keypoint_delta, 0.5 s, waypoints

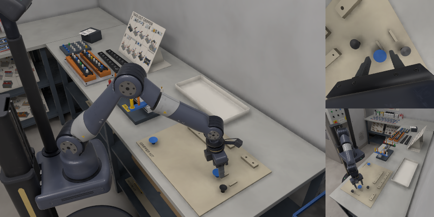R 195 918 839, 16 99 4, 22 0 -98, 56. Camera 972, -2 59 81, 100 3 0

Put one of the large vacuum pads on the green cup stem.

R498520501499500500499500500
